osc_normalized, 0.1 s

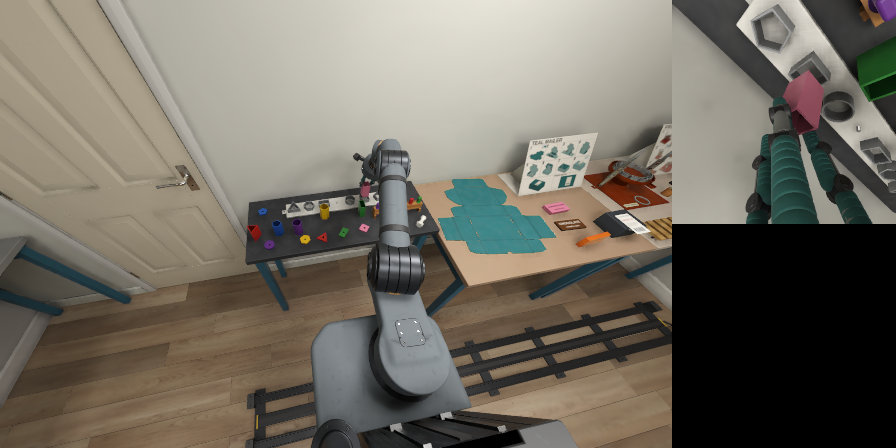R 837 -129 129, 46 2 -89, -89 -2 -46, 40. Base. Head -9 52. Camera 14 157 883, 61 -10 -79, -16 -99 0

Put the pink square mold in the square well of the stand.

[-0.006, -0.001, -0.031, 0.002, 0.013, 0.013, 0.52, 0.000, 0.000, 0.000, 0.000, 0.000]
